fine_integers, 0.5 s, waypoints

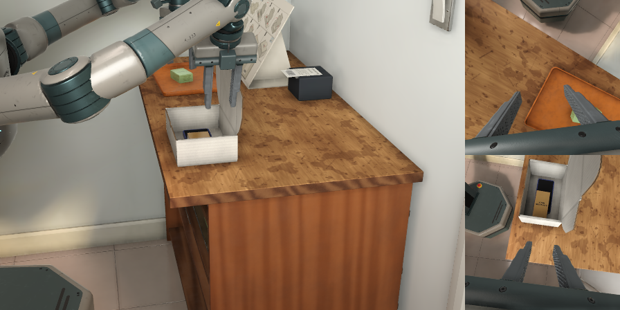R 680 -226 202, -7 37 -93, 99 17 0, 44. L 569 388 113, 0 -1 -100, -75 66 -1, 89. Base. Camera 658 -1579 682, 3 91 -41, 100 -4 0
68004,-22647,20159,-18235,-21559,-3535,4431,56873,38790,11281,12837,-28610,144,8899,0,0,0

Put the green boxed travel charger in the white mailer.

67986,-22613,20182,-18240,-21563,-3523,4431,56096,54053,8792,8149,-30327,4,9599,20,-8,-1
